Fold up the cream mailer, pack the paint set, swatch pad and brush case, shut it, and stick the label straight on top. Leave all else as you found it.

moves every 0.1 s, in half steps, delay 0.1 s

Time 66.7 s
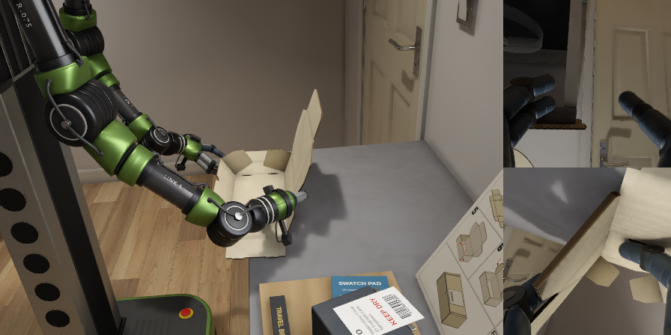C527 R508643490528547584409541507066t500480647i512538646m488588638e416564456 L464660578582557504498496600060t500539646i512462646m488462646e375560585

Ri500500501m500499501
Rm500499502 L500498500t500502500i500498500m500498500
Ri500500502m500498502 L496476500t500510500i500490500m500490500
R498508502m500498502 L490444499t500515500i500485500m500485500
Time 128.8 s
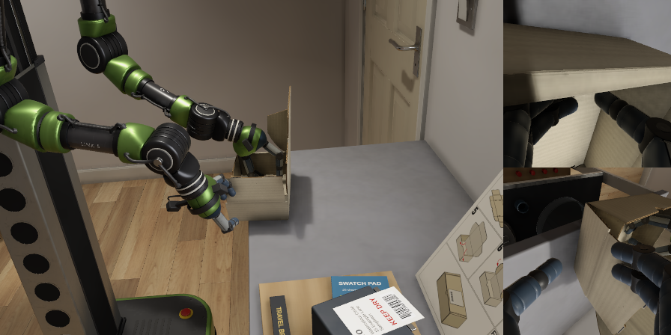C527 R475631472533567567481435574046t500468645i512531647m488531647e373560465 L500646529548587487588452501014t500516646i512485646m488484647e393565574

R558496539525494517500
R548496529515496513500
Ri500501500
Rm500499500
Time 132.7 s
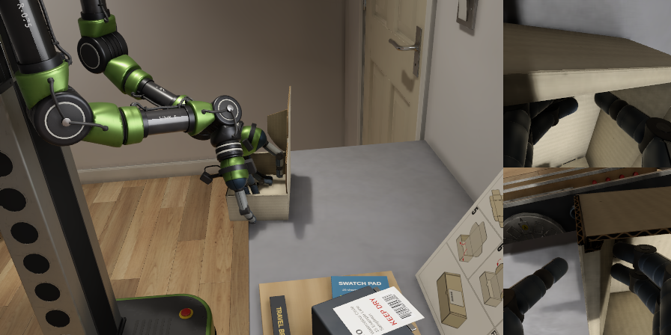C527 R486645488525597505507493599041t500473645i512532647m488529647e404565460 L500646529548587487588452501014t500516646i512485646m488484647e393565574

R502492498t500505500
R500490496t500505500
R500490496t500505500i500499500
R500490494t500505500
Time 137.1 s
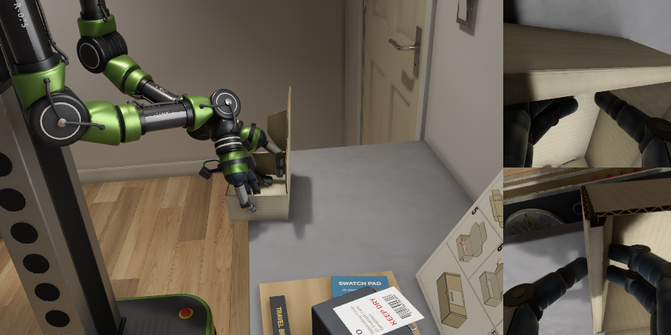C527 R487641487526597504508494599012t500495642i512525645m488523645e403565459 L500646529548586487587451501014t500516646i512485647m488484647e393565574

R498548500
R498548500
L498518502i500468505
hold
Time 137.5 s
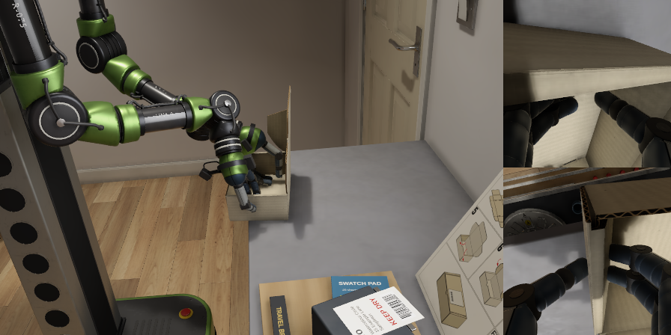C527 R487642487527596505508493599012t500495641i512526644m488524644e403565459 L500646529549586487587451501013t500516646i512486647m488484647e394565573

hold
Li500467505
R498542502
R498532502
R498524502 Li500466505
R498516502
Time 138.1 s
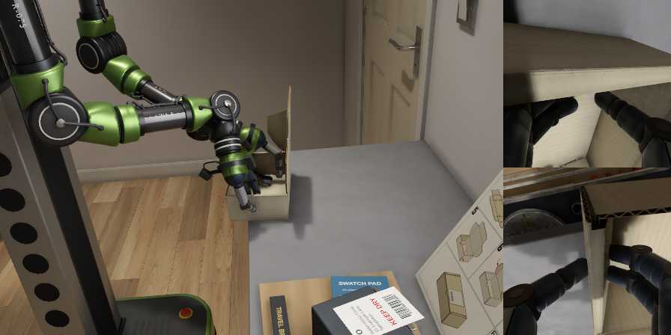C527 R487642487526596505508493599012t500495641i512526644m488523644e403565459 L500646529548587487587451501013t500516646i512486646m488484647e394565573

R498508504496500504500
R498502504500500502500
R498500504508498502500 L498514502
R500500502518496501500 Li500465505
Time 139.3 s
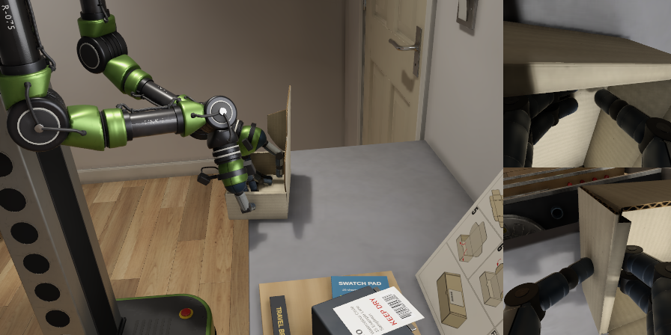C527 R486641486526593526502473596003t500499641i512519645m488519645e395565456 L500646529548587487588452501014t500516646i512485647m488484647e393565574

Ri500485495m500482493
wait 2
R502500508492502500500
R501502510482506501500
R501504512474508503500
R501506512470508502500
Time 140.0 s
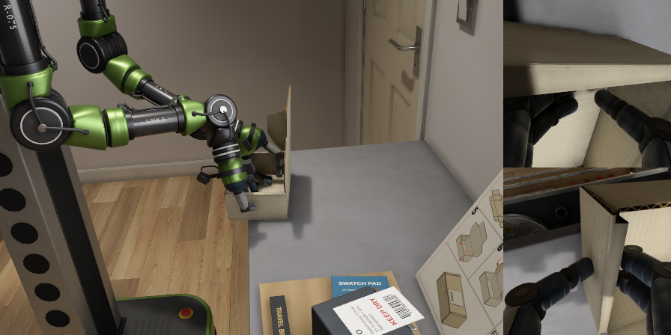C527 R486641486526595520504478597003t500499641i512519645m488519645e396565456 L500646529548587487588452501014t500516646i512485647m488484647e393565574

R501508512472506502500
R501512512478506503500
R501520510486504501500
R502526508
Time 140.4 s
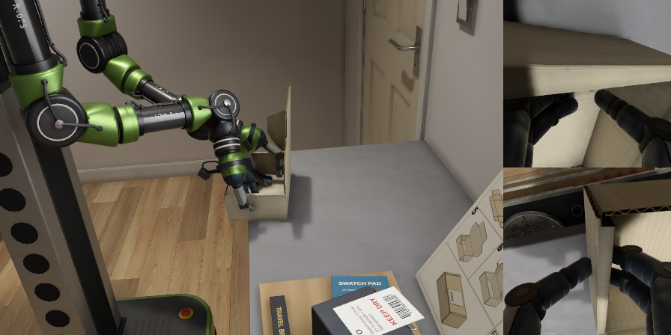C527 R486641486525597505508493599003t500498642i512518644m488518644e401565458 L500646529548587487588452501014t500516646i512485647m488484647e393565574

R502532508 L496516500i500467505
R502536508 Li500467504
R502538508
hold
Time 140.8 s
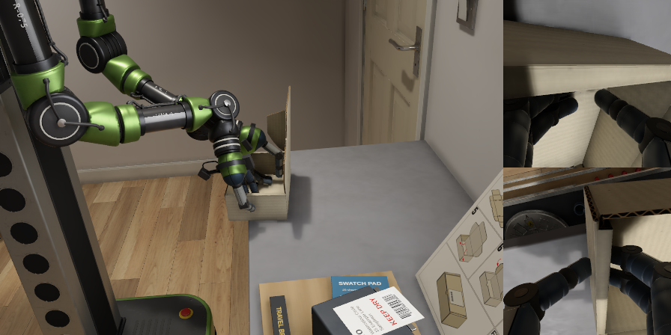C527 R486642486526596503509494599003t500498641i512518644m488518644e403565459 L500646529548587487587451501014t500516646i512485647m488484647e393565574

L500518502
R502534508 Li500467505
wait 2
R502526506 L502514502
R504518506498500504500 L504512502
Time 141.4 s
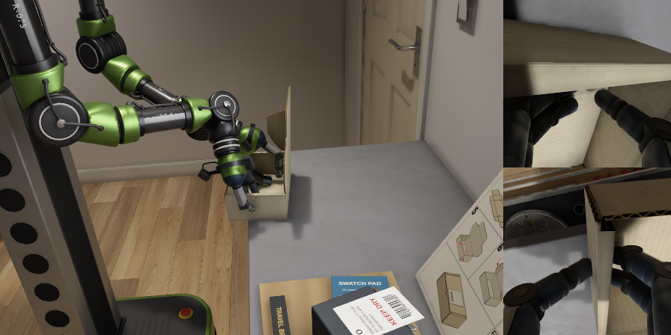C527 R486642486527596504509494599003t500499640i512519644m488518644e403565459 L500646528548587487587451501014t500516646i512485646m488484647e393565574

R514512505 L512510503498498502500
R526508503498498504500 L520508503498496502500
R544508504498496502500 L534510504498492502500i500469505
R560508503498494502500 L544512504498492502500i500472504
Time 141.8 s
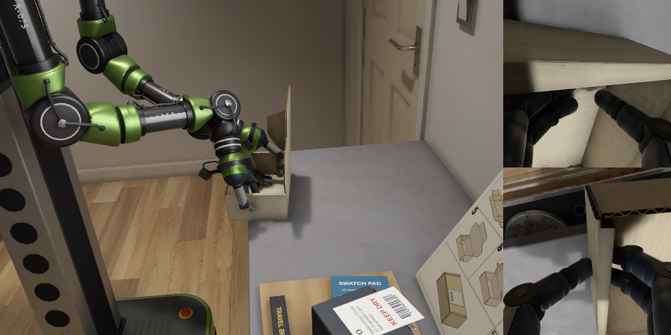C527 R486642486525597504509494599003t500499640i512519644m488519644e403565460 L501645529548587487588452502016t500516646i512481647m488484647e394565573

R570508502498492502500 L552514505498490500500i500474504
R572508502500492502500 L554516503498490500500i500476505
R572510502500492500500 L554516503498490500500i500478505
R568508502500492500500 L554516501496490500500i500479505
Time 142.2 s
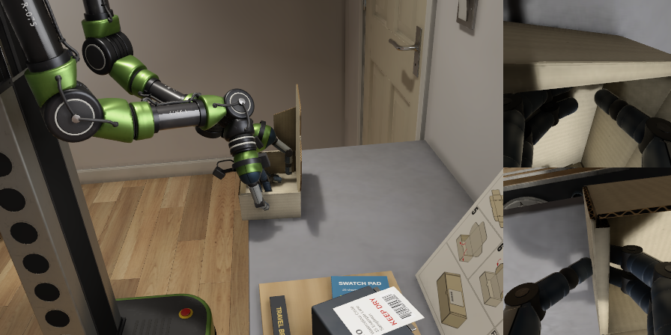C527 R496642486525597504505495600003t500499641i512519645m488519644e410565463 L508645530548587490588452506017t500516646i512479647m488484647e399565570

R566508502500490500500 L554516501496490500500i500480505
R562506502 L550516501496490500500i500480505
R548508503498494500500 L536518502i500480505
L522522501i500481505
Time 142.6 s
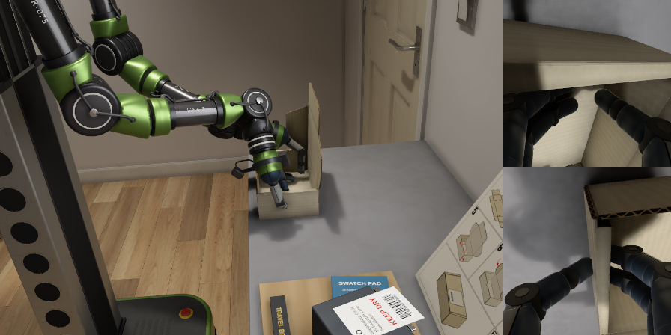C527 R505642486525597506500494600003t500499641i512519645m488519645e417564466 L515645530548587492587453510016t500516646i512481647m488484647e406565567

L510524501
Li500480506
R504510502500500502500
Ri500484494
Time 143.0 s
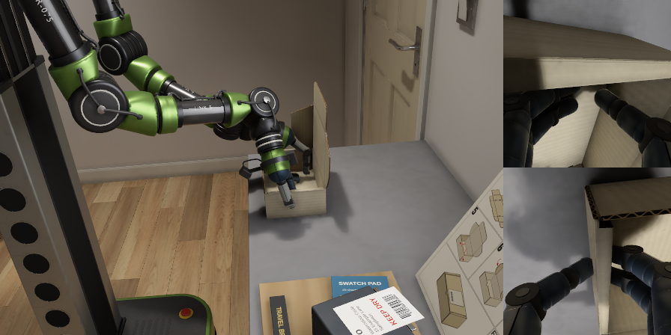C527 R509642486525597506498495600003t500500641i512520645m488520645e420563467 L518646530548587493587453513013t500516646i512486646m488484647e409565565

R502510500 Li500476506
Li500475506
R502510502t500511494i500492497m500490497
R502512506t500499500i500499500m500499500 Li500474506
R502498508t500498500i500501500m500501500
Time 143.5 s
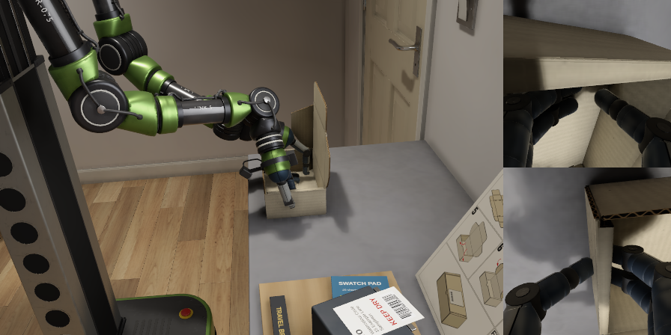C527 R509642486525597506498494600004t500499641i512520645m488520645e420563467 L518646530548587493587453513013t500516646i512487646m488484647e409565565

R500472508t500498500i500502500m500502500 Li500473506
R500444508t500498500i500504500m500504500
R498424506500498500500t500488501i500509501m500509501 Li500473506
R500426500506494500500t500471502i500517501m500517501 Li500472506
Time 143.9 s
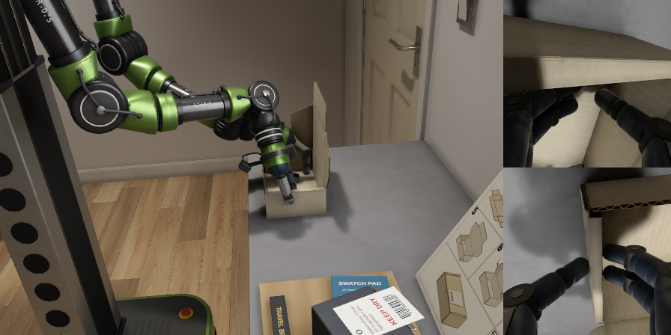C527 R509637487524597506498495600013t500493642i512523645m488523645e419563467 L518646530548587493587453513013t500516646i512487646m488484647e409565565

R503442488518484499500t500459501i500524501m500524501
R507460478528476498500t500465502i500527501m500528501
R512468473536472498500t500480501i500518500m500518500 Li500471506
R512472471538470496500i500507500m500507500
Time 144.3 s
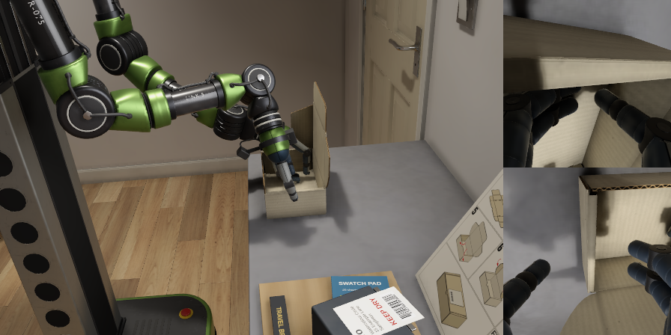C527 R509627486524596517489485598081t500452645i512550647m488551647e415564464 L518646530548587493587453513013t500516646i512486646m488484647e409565565

R512472469538470496500i500498500m500498500 Li500471505
R512474471538468496500m500496500
R512474471538468496500m500497500 Li500470505
R514474471538468496500
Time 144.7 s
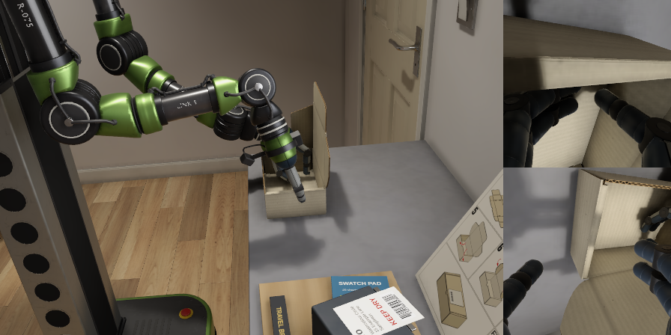C527 R511622482520589541472465589086t500448646i512551647m488551647e410565460 L519646530548587493587453513013t500516646i512486646m488484647e409565565

R514474471538470496500
R514474471538470496500
R514474471540470496500 Li500470506
R516474471540470496500
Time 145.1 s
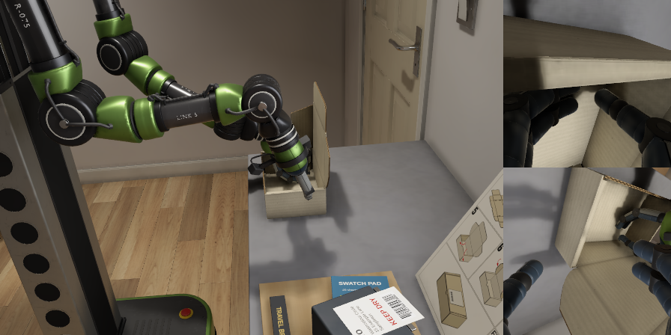C527 R512618477512577562457447574086t500448646i512551647m488551647e412565459 L519646530548587493587453513014t500516646i512486646m488484647e409565565

R522474471540470496500
R538476474534472498500
R563478482528478498500
R583482493518484499500
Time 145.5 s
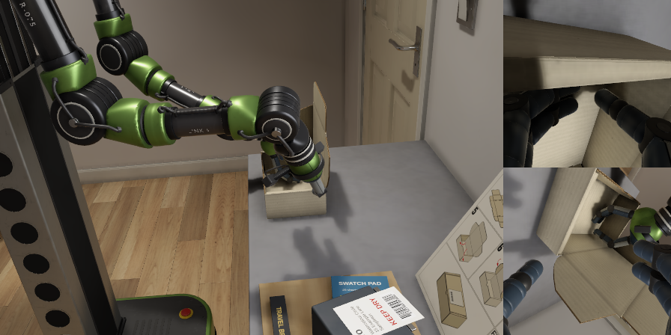C527 R516613473502562579446435553085t500448646i512551647m488551647e419563456 L519646530548587493587453513014t500516646i512486646m488484647e409565565

R594486507
R578492530
R545496557
R514498567498504504500
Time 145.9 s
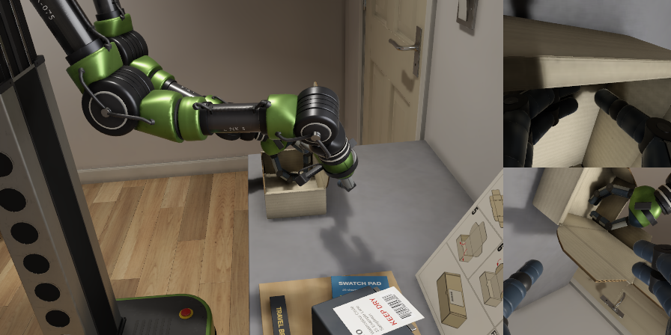C527 R529611475498557582443432545085t500448646i512551647m488551647e435559452 L519646530548587493587453512014t500516646i512486646m488484647e409565565

R495498562497512510500
R489496545497520520500
R491496526494526528500
R495494512494532532500
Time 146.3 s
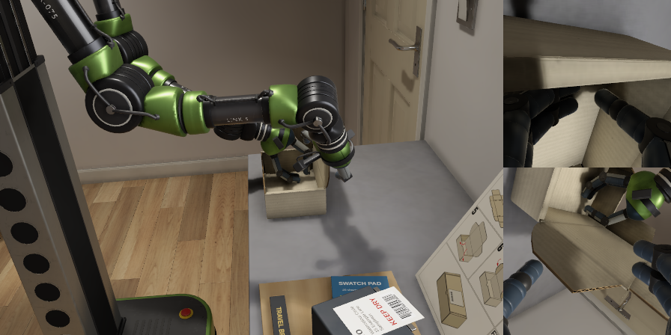C527 R529611484499558582451429550085t500448646i512551647m488551647e435559455 L519646530548587493587453512014t500516646i512486646m488484647e409565565

R496494506494534536500
R494494506494534536500
R492494508492536534500
R487496511490538530500
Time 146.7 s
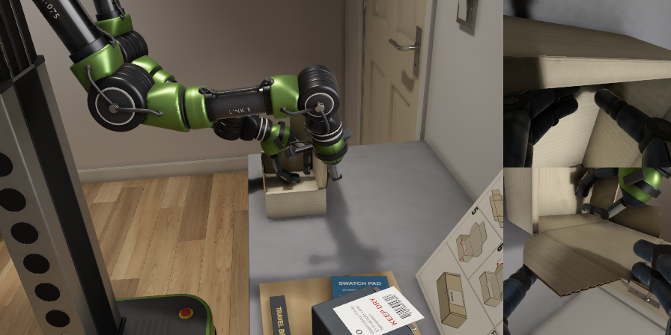C527 R528610485503560580472424558086t500448646i512551647m488551647e436559457 L519646530548587493587453512014t500516646i512486646m488484647e409565565

R483498517488540527500
R477500525487540523500t500501500
R470502532487540519500m500499500 Li500471506
R466502540486528505500t500506500i500497500m500496500
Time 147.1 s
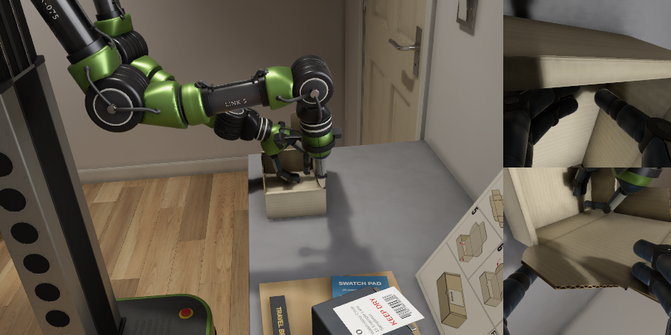C527 R525609488511566574500426567087t500447645i512551647m488550647e434560458 L519646530548587493587453512014t500516646i512486646m488484647e409565565

R464504542485510487500t500511500i500493500m500493500
R463504544481492473500t500513500i500492500m500492500
R463504544482482465500t500499500i500502500m500503500
R471502546482478461500m500506500
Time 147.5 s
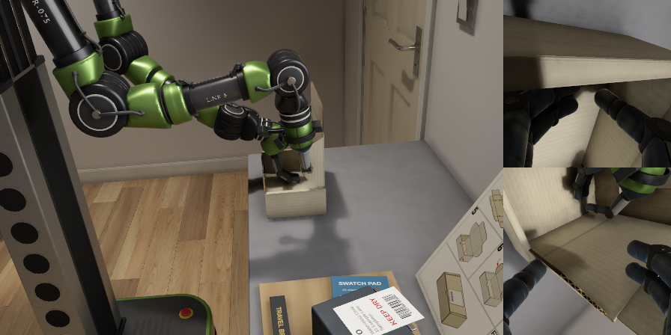C527 R520610494520572567500432573074t500453645i512545647m488544647e424562461 L519646530548587493587453512013t500516646i512486646m488484647e409565565

R477504547480478459500t500495500
R487506549478478459500
R497510552478478461500
R507512552476478461500
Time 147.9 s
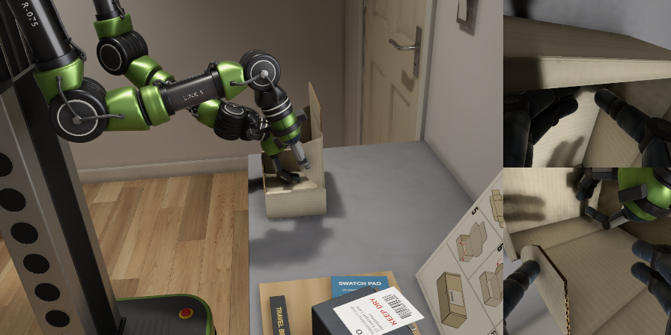C527 R516610501529574561477444579087t500446645i512550647m488550647e413564461 L519646530548587493587453512013t500516646i512486646m488484647e409565565

R519514553476480463500t500502501
R527516550476484467500t500503501
R534516542479488473500t500504501
R538516534483492479500t500505501
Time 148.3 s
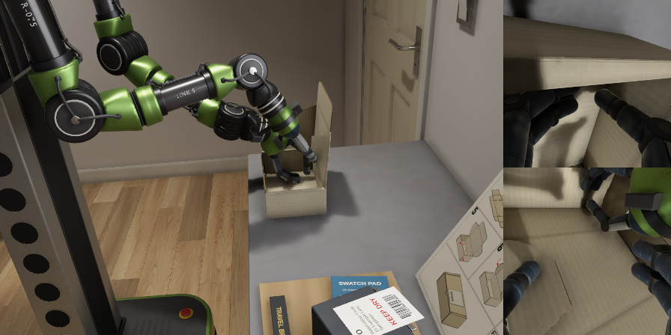C527 R518612508537575555460460582088t500445646i512550647m488550647e410565462 L519646530548587493587453512013t500516646i512486646m488484647e409565565

R540518528485496485500t500504500
R535514520489498489500
R523510513 Li500471506
hold
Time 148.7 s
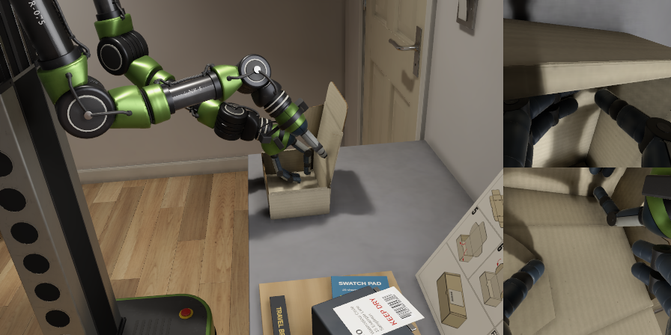C527 R524615512543576549454472584083t500450646i512550647m488550647e414564464 L519646529549587493587452513013t500516646i512486646m488484647e409565565

hold
hold
R482502491t500499500
R463502480
R444502467
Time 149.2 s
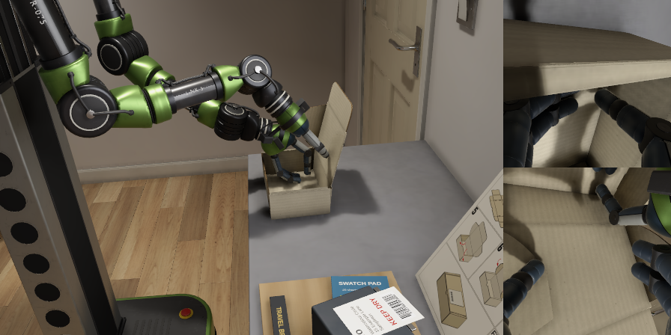C527 R525615513544576548454473585083t500450646i512550647m488550647e415564465 L519646529549587493587452513013t500516646i512486646m488484647e409565565

R438502460 L496514504
R435504452t500498500 L490496505i500470506
R433506446 L486476507
R431508442 L480458507
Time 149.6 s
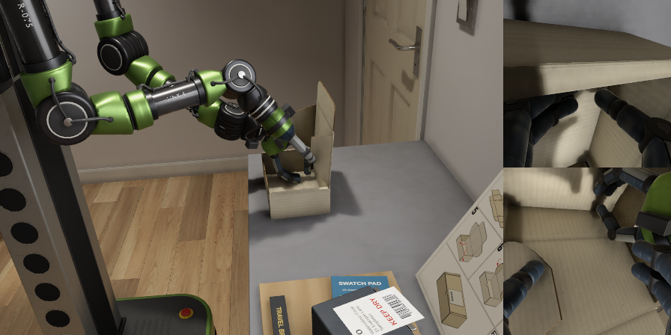C527 R515615507543576548454473584084t500449646i512550647m488550647e405565460 L519646529549587493587452513014t500516646i512485647m488484647e409565565

R433506438498502502500 L476444507
R444508433493508510500 L468432504i500486501
R460508430487516519500 L462422502500500498500i500510499
R474512426482522529500 L456420500i500523496
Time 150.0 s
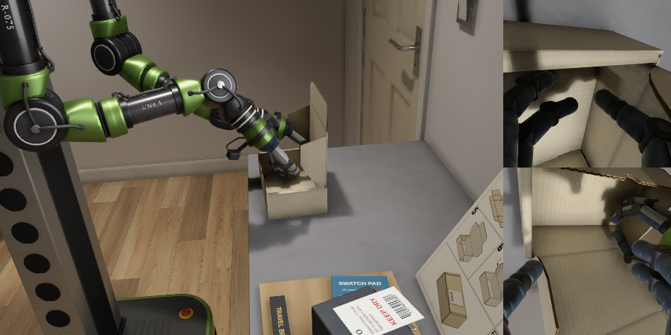C527 R505617497543577547455473585085t500448646i512550647m488550647e393565455 L516638531548587492587453513027t500516646i512459652m488484647e402565569

R482512427480526533500 L454424499500498500500i500522495
R484512427480528535500 L455442513494486506500i500514496
R482512427480528535500 L456462532489474509500
R480512425480528535500 L457478546485464513500i500503499
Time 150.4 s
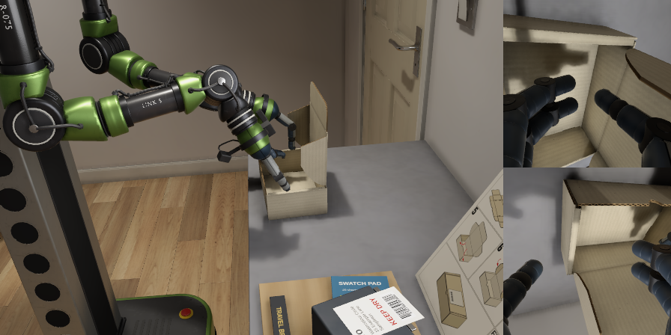C527 R501619485534588534471476593085t500448646i512550647m488550647e395565457 L509626531548587493587453515015t500516646i512482647m488484647e394565573

R482510429480526533500 L459484550483458515500
R487508449485518525500 L459486552483456517500
L461486552483456517500
R497502490 L461488554483456517500
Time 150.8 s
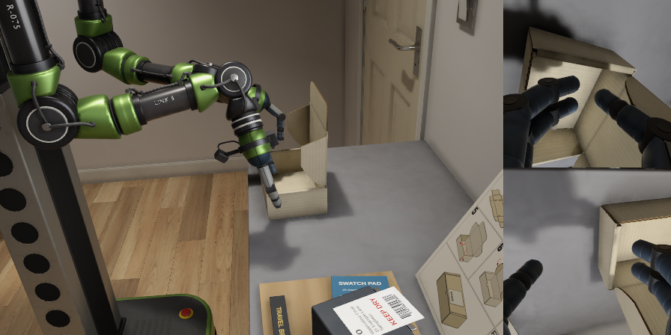C527 R498621473522595520488482598085t500448646i512550647m488550647e400565458 L502623538543590495585462537014t500516646i512485647m488484647e389564576

L459488554483456515500
L459488552483456515500
L459488552483456515500
L461488552485456517500
